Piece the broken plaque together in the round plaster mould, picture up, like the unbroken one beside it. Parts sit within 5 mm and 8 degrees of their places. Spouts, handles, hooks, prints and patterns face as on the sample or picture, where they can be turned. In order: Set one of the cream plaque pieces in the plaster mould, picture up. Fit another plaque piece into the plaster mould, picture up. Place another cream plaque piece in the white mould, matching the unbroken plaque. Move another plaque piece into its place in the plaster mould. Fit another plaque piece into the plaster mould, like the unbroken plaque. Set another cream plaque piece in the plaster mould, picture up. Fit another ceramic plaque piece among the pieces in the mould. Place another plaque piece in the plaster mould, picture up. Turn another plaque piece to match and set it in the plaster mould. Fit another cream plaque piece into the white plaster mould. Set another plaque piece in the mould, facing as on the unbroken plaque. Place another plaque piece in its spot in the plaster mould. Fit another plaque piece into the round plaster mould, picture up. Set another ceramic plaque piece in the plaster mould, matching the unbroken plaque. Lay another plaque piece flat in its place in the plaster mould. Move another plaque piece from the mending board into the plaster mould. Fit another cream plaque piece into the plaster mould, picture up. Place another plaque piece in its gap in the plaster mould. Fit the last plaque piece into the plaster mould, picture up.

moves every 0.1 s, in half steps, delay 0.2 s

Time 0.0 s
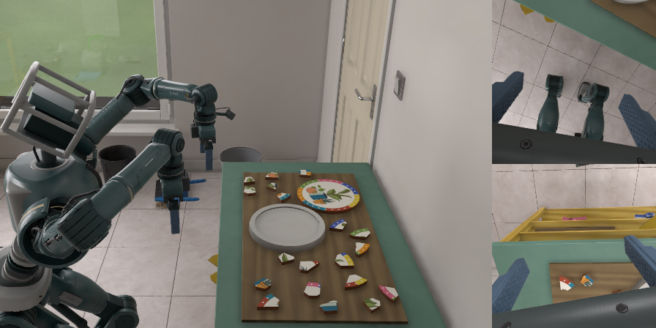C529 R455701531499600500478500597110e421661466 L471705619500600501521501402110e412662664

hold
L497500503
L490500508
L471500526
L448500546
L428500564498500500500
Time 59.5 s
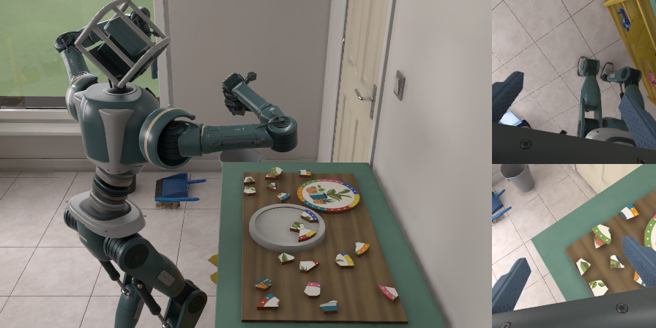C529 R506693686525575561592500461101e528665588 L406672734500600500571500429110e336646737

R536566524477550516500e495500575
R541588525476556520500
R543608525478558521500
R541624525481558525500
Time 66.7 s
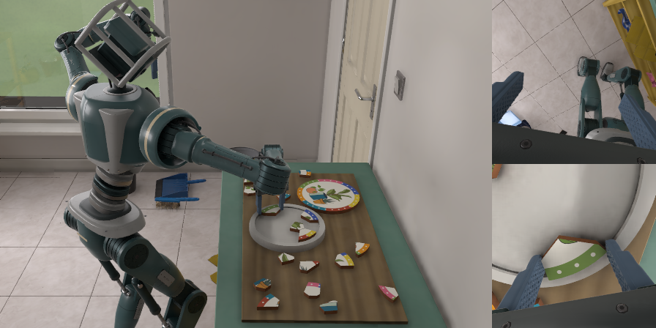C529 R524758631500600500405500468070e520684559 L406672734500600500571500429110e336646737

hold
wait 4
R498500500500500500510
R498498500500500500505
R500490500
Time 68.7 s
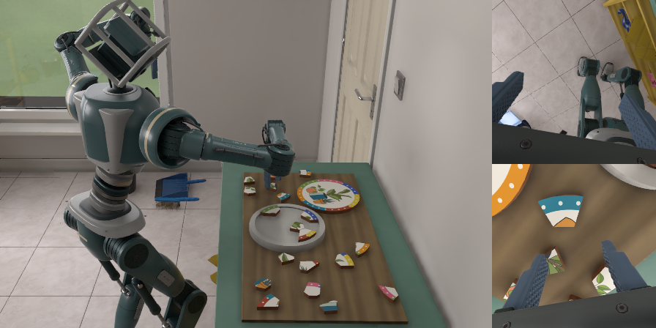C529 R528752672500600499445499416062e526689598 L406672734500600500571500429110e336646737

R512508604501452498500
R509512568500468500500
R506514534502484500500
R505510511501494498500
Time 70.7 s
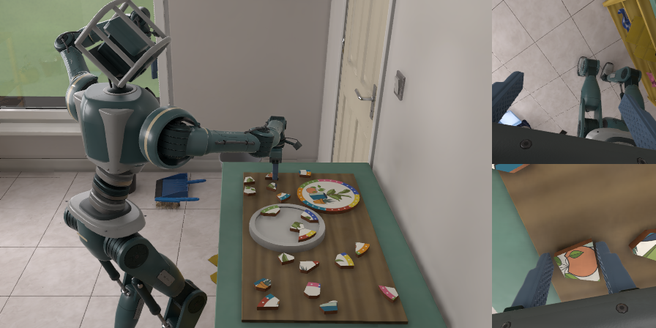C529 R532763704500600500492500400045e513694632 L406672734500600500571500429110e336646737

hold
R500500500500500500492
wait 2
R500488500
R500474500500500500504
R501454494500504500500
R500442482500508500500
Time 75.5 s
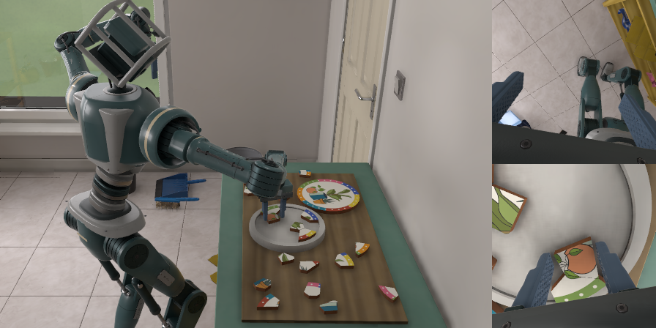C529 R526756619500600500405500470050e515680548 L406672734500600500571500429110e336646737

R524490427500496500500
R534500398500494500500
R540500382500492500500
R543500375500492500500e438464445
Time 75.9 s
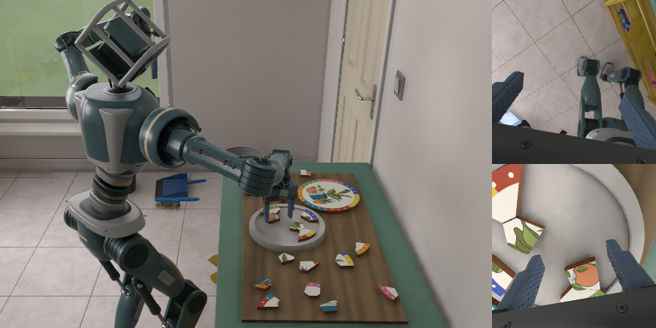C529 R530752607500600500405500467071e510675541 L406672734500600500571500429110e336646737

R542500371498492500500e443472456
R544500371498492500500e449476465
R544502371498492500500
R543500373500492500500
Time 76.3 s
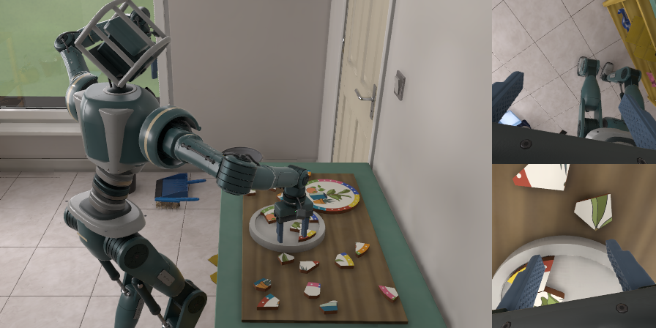C529 R540752579500600500408500462071e496667529 L406672734500600500571500429110e336646737

R543500373500492500500
R544500371498492500500
R543500373498490500500e493508496
R540502380500490500500e502516500
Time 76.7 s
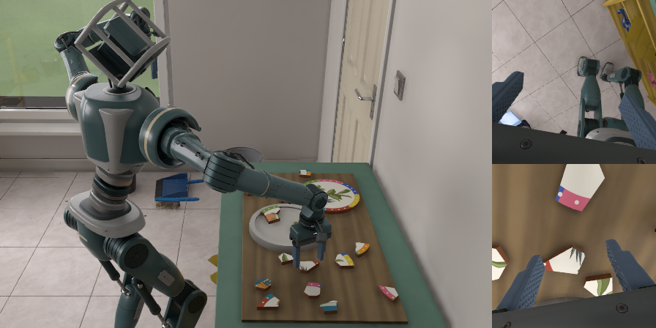C529 R550752551499600501410500457071e489663525 L406672734500600500571500429110e336646737

R538506391500492500500e516520507
R530510417
R517514451498496499500
R507512478
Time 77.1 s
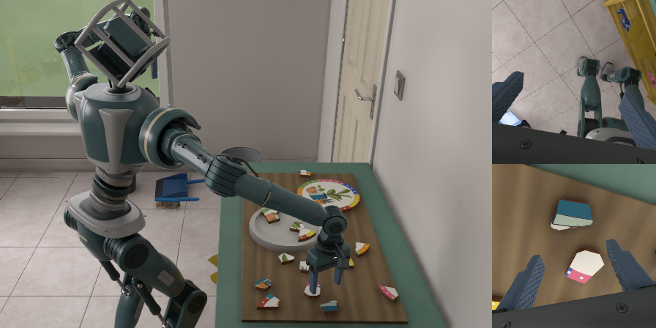C529 R558753526499600501412500452071e490666525 L406672734500600500571500429110e336646737

R503506493
hold
hold
hold
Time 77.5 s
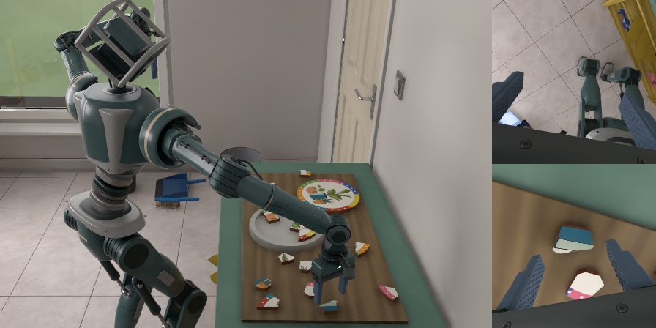C529 R560755521500600500413500451071e493667526 L406672734500600500571500429110e336646737

hold
R502514501500500500495
R502530501500502500492
R502534501
R502530501500500500497
R500522502
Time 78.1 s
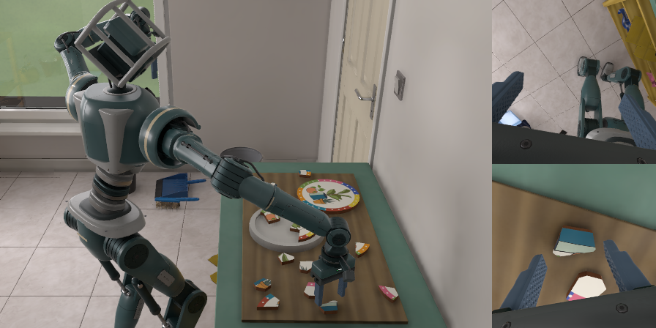C529 R560759521500600500413500451063e494668527 L406672734500600500571500429110e336646737

R500512500
R500504498
R500502500
hold
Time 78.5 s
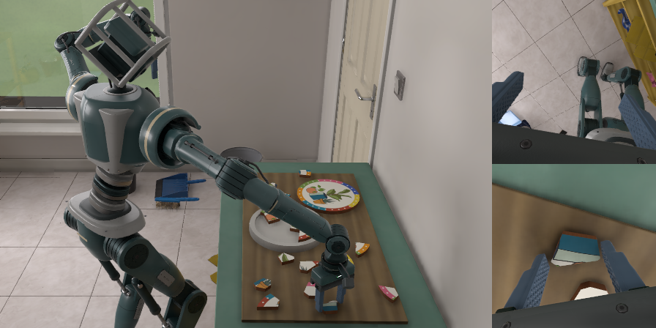C529 R560763522500600500413500451060e496670529 L406672734500600500571500429110e336646737

R500500500500500500487
hold
hold
hold
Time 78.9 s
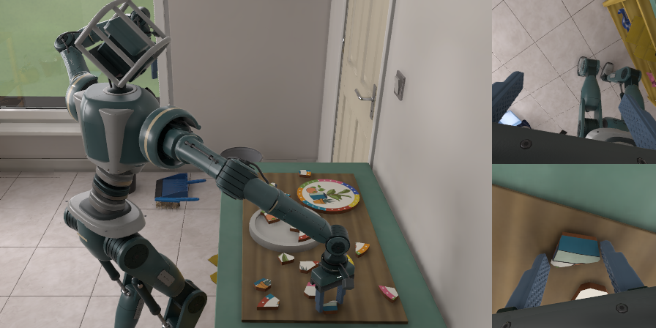C529 R560764522500600500413500451054e497670529 L406672734500600500571500429110e336646737

hold
R500500500500500500492
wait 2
R500488502
R500474502
R497454505
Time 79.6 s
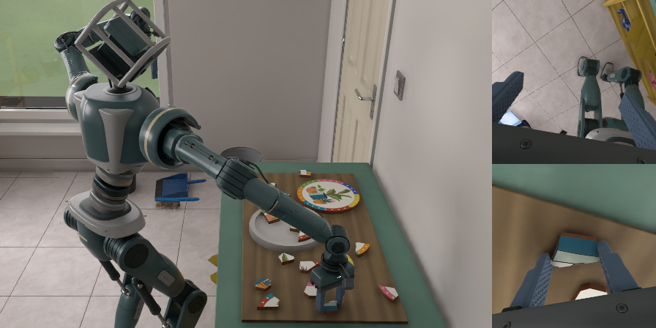C529 R560763522500600500413500451052e497670529 L406672734500600500571500429110e336646737

R493442516
R484458547
R473482580e476486487
R465494605e481492490
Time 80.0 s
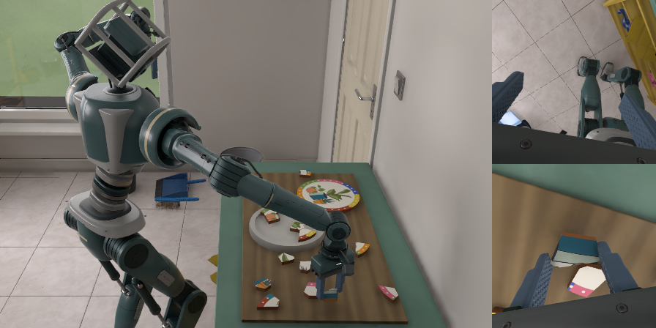C529 R559753525500600500413500451052e492666526 L406672734500600500571500429110e336646737

R461498618
R458500622502498500500
R457500625
R457500627
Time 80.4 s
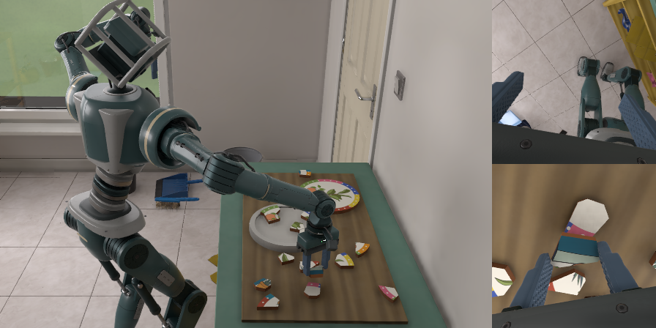C529 R551752548500600499413500451052e489663524 L406672734500600500571500429110e336646737

R459500624e528518514
R459500624500498502500
R459500624
R458500622
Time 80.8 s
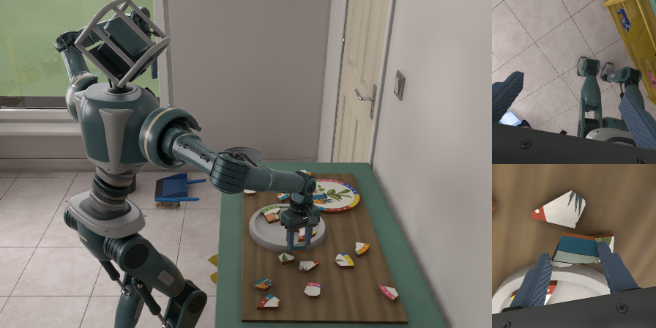C529 R542752576500600500414500450052e493665527 L406672734500600500571500429110e336646737

R458500622502500500500
R461504614
R467506598
R478508565
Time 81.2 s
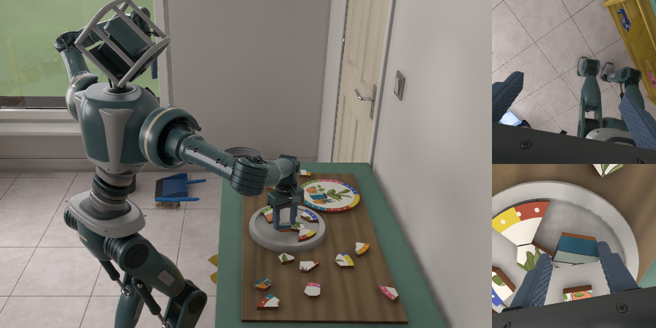C529 R533752603500600500414500449052e504671535 L406672734500600500571500429110e336646737

R489510533
R496508511502498500500
R499504502
R500500500500500500500
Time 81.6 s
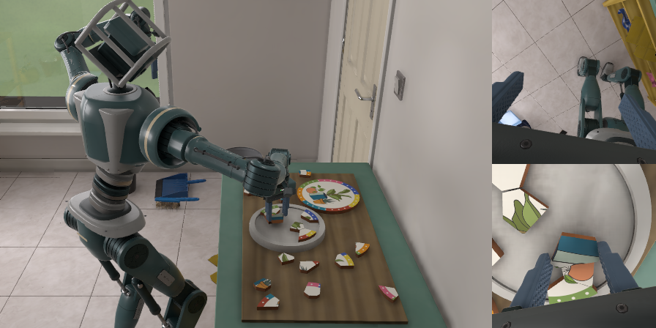C529 R528754615500600500414500449052e512677544 L406672734500600500571500429110e336646737

hold
R500500500
R500504498
R500508498
R502510500
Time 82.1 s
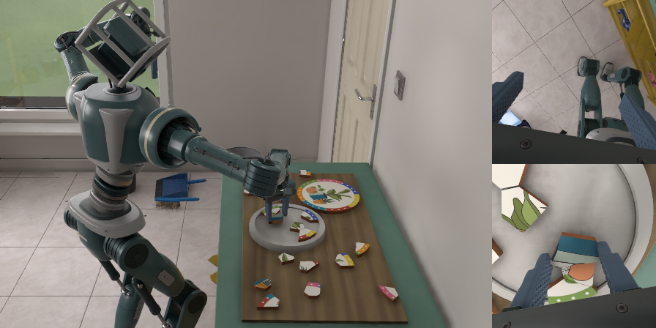C529 R528754615500600500414500449052e513677545 L406672734500600500571500429110e336646737

R500512500
R500512500
R500510500
R500510500
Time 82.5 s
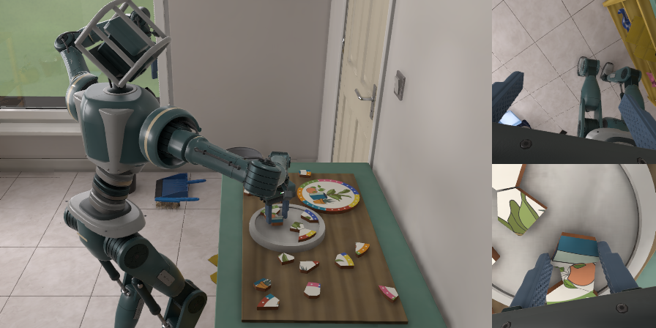C529 R528757615500600500414500449052e513678545 L406672734500600500571500429110e336646737

R500510500
R500506500
hold
hold
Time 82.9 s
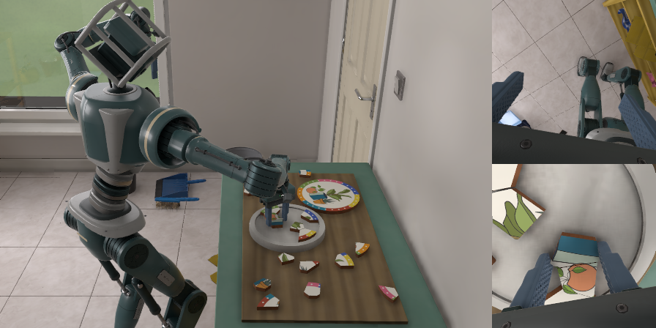C529 R528759615500600500414500449052e513679545 L406672734500600500571500429110e336646737

R500502500500500500510
R500502500500500500506
hold
hold
R500492500
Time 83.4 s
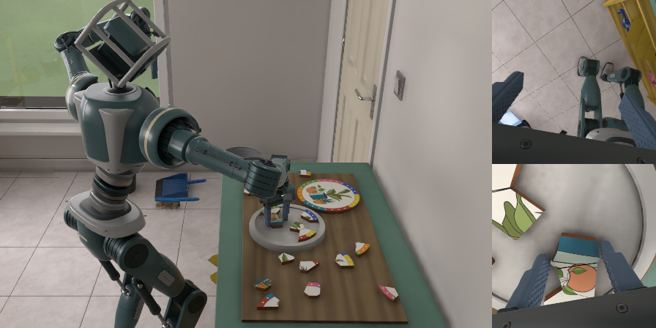C529 R528759615500600500414500449058e513679546 L406672734500600500571500429110e336646737

R500482500
R501474496500500500505
R501470485500502500500
R506474462500506500500
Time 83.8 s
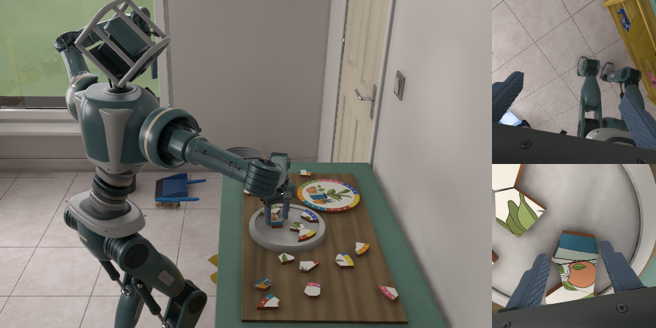C529 R529756615500600500414500449058e513678545 L406672734500600500571500429110e336646737

R510488426500510500500
R513498396500514500500
R515500378500516502500e427458435
R517502377500518500500e428460445
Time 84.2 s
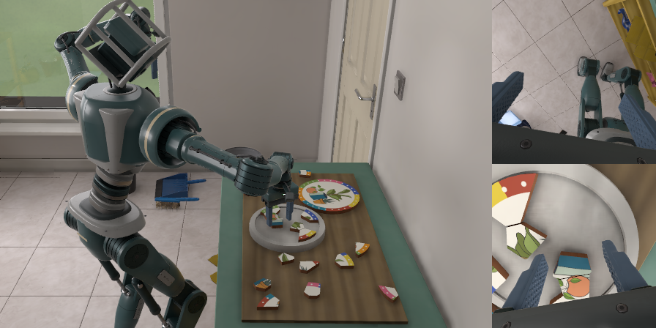C529 R530752603500600500411500454063e507673538 L406672734500600500571500429110e336646737

R516506390500516500500e440466461
R511510413498512500500
R506514447498508500500
R503512477
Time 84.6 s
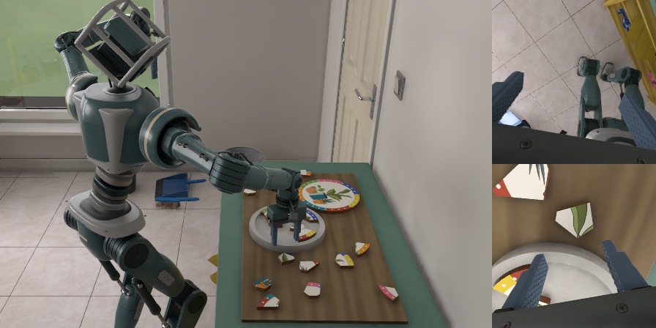C529 R534753577500600501406500465063e492664526 L406673734500600500571500429110e336646737

R503506493
hold
hold
R500514500500500500495
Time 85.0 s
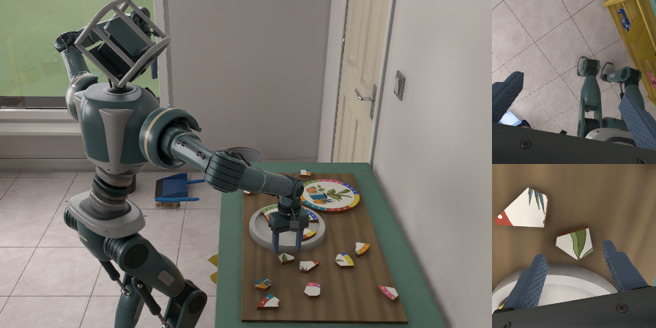C529 R534755573500600500406500467063e490663525 L406672734500600500571500429110e336646737

R500528500500502500492
R500534500
R502530500500500500497
R500520500
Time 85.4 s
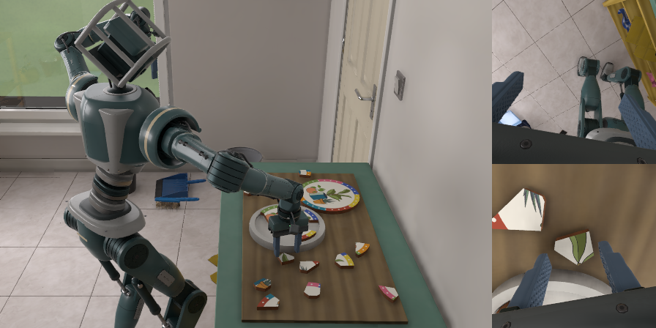C529 R534759573500600500405500468055e491663526 L406672734500600500571500429110e336646737

R500512500
hold
hold
R500500500500500500487
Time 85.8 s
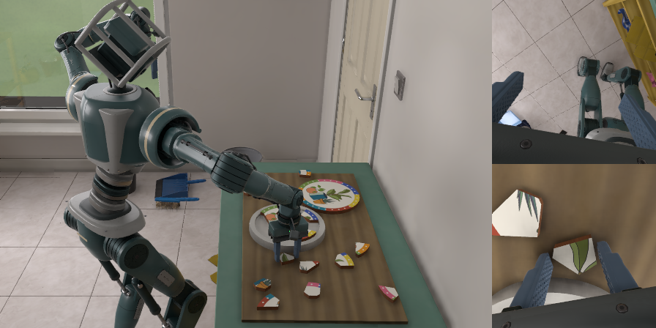C529 R534763572499600500405499468052e494664527 L406672734500600500571500429110e336646737

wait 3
R500500500500500500492
hold
hold
R500488500
R500474500
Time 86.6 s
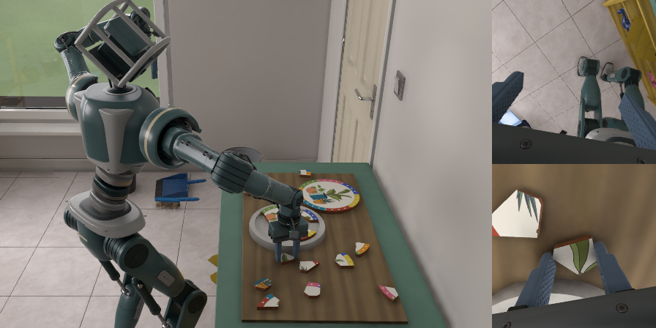C529 R534763572499600500405500468045e494664527 L406672734500600500571500429110e336646737

R500454500
R500444502
R501458506500494500500
R505482513500486500500
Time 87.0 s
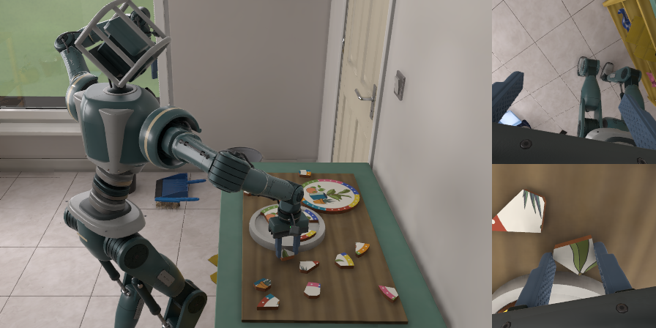C529 R534758572500600500405500468045e491663526 L406672734500600500571500429110e336646737

R511494530500464500500
R517498547500442500500
R520500561500426500500
R522502569500420500500
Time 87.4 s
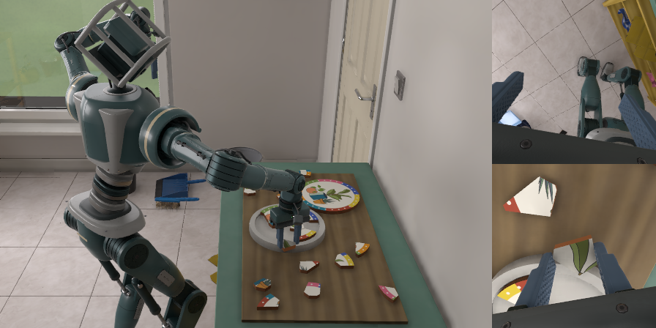C529 R536752576500600500411500455045e491663526 L406672734500600500571500429110e336646737

R523502573500416500500
R522500571500414500500
R522500571500414498500
R522500571500416498500
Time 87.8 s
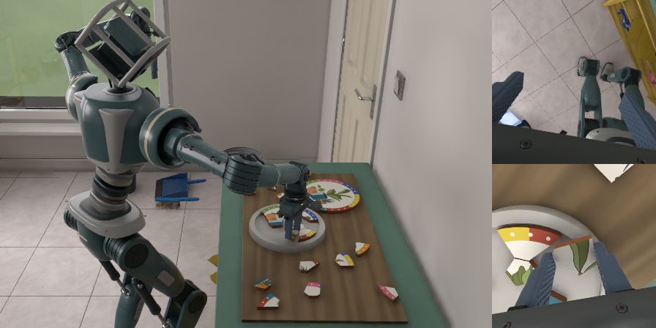C529 R540752590499600500452500412045e502669533 L406672734500600500571500429110e336646737

R522500571500416500500
R522500569500416500500
R521502563500422500500e536518549
R519504555502432500500e529512545
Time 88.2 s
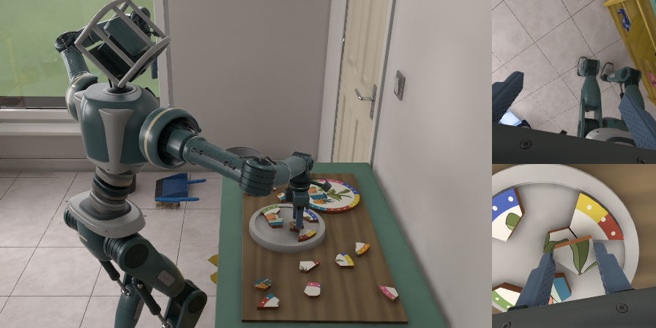C529 R545752606500600500515500401045e511676543 L406672734500600500571500429110e336646737

R513508538502454500500e517512529
R504514518500478500500
R501508506500492500500
hold
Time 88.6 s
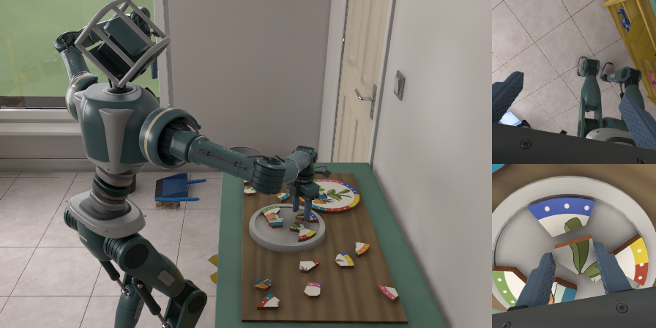C529 R549753618500600500561500420045e517680552 L406673734500600500571500429110e336646737

R500500500
R500500500500500500500
hold
R500504500
R500508500500498500500
R500510500
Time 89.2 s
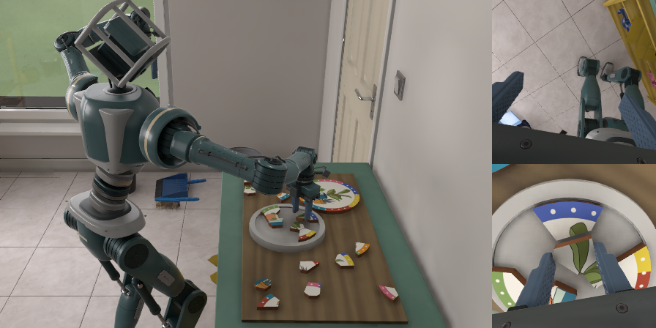C529 R549754619500600500564500423045e518681553 L406672734500600500571500429110e336646737

R500510500
R500512500
R500512500
R500510500
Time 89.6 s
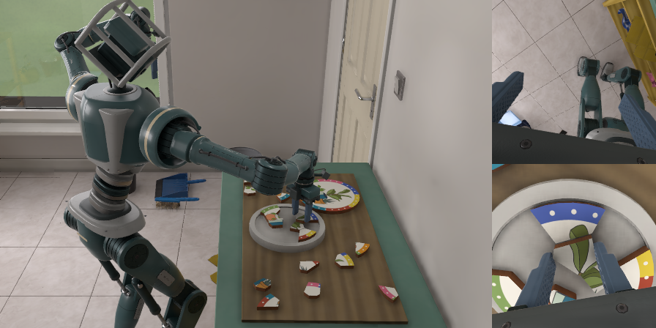C529 R549756619500600500564500423045e518681553 L406672734500600500571500429110e336646737

R500508500
R500506500
hold
hold
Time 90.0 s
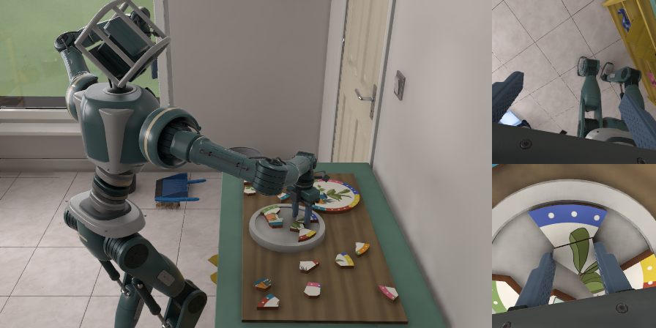C529 R549758619500600500564500423045e518682554 L406672734500600500571500429110e336646737

R500502500500500500510
R500502500500500500505
hold
hold
R500494498
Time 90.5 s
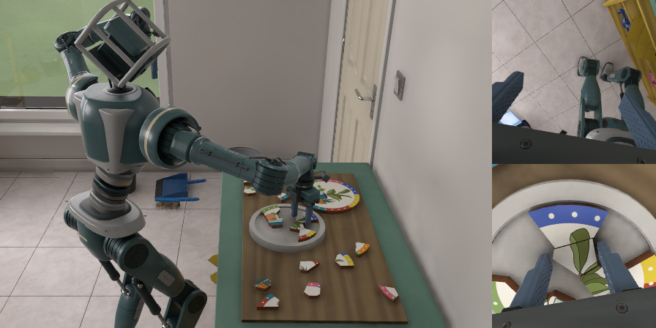C529 R549759619500600500564501423050e518682554 L406672734500600500571500429110e336646737

R500484498
R501474496500502500524
R501468487500504500500
R500472465500510500500
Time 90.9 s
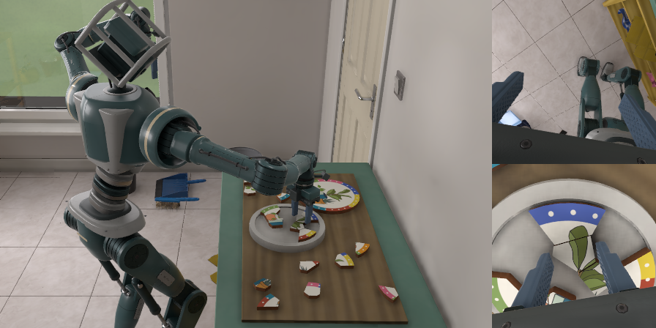C529 R549756618500600500564500423051e518681553 L406672734500600500571500429110e336646737

R500486430500518500500
R500498402500526500500
R502502383500530500500
R500502377500532500500
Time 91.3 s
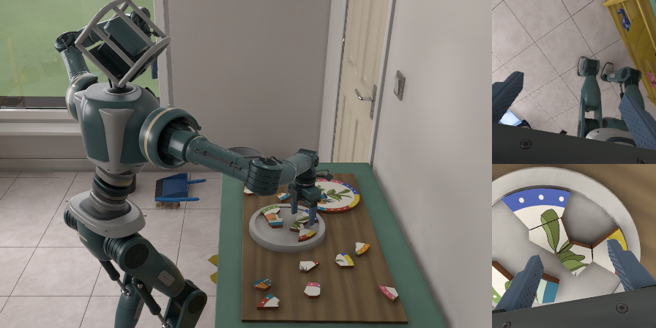C529 R549752607500600500556500417074e514678547 L406672734500600500571500429110e336646737

R502500376500534500500
R500500377500534500500
R500500375499532502500e445474459
R502500374499532502500
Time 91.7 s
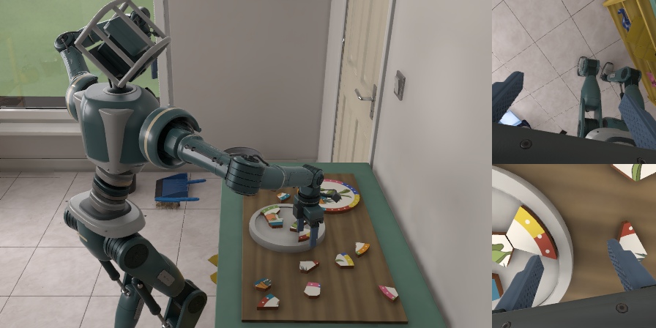C529 R550752581500600501533501406074e502669533 L406672734500600500571500429110e336646737

R503500378500532500500
R499502381500532500500
R500506393500528500500
R501510418498522500500
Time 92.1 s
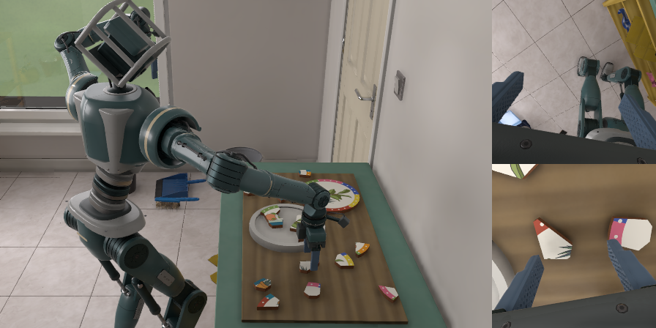C529 R550752553500600501509501400074e491663525 L406672734500600500571500429110e336646737

R499512453498512500500
R499510480
hold
R502502500500502500500
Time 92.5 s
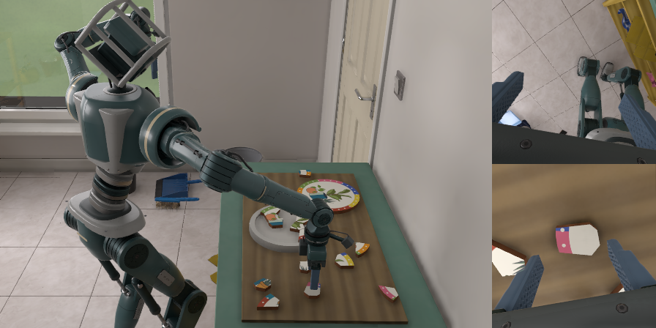C529 R550754538499600500495500400074e487662524 L406672734500600500571500429110e336646737

hold
R500500500
R498508500500500498495
R498522500
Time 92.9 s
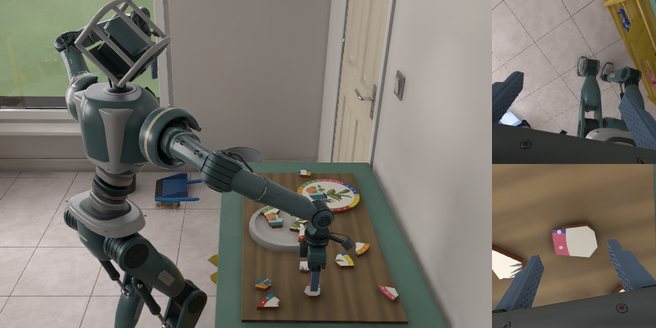C529 R550755538499600500494500400074e487662524 L406672734500600500571500429110e336646737

R500532500500500500495
R500534498
R500528498500500500497
R500518500500500500500
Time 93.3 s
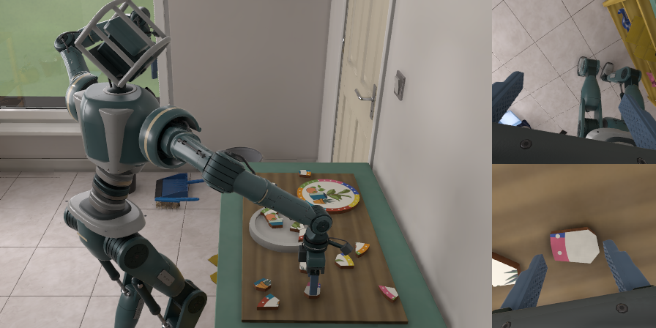C529 R550760537500600500494500400066e489662524 L406672734500600500571500429110e336646737

hold
R500502500
R500500500500500500487
hold
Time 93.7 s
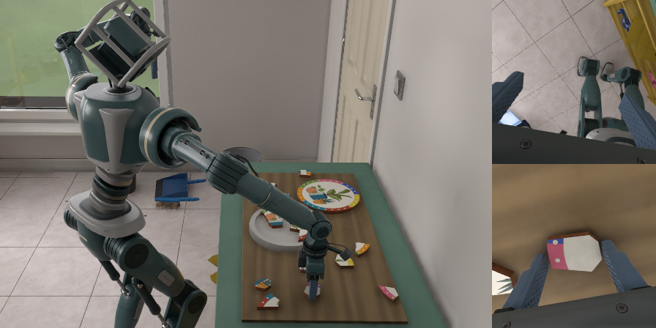C529 R550763537500600500494500400063e491664525 L406672734500600500571500429110e336646737

hold
hold
R500500500500500500492
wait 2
R500488500
R500474500e484496491
R499454506e481492490
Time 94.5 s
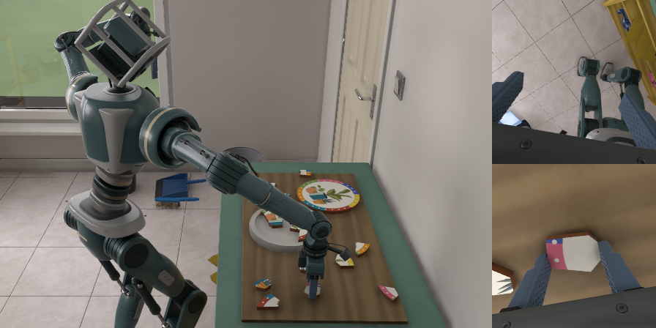C529 R550763537500600500494500400055e491664525 L406672734500600500571500429110e336646737

R500442518500502500500e479488490
R499458548500506500500e493492497
R498480580500510500500e510498506
R496494608500512500500e525508513
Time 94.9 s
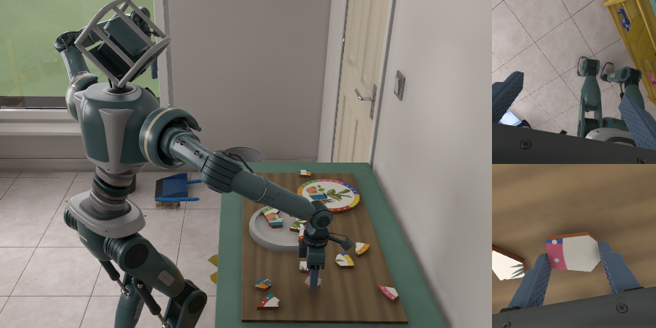C529 R550754539500600500493500400055e487662523 L406672734500600500571500429110e336646737

R495500620500512500500
R497500628502512500500
R496500626502514500500
R496500626500514500500
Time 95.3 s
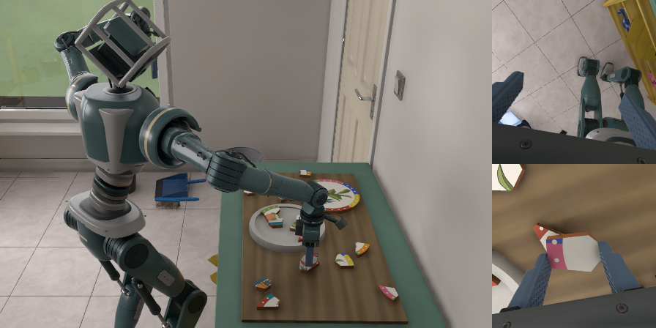C529 R549752561500600500485500401055e492663526 L406672734500600500571500429110e336646737

R496500626500514500500
R496500626502514500500
R495498628502514500500
R494498627500514500500
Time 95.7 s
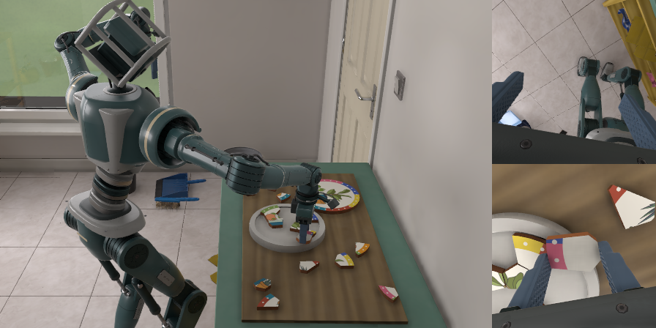C529 R548752589500600500475500403055e504670534 L406672734500600500571500429110e336646737

R495500622500514500500
R498502615502512500500
R498506597502510500500e538524577
R497510566500508500500e525512556
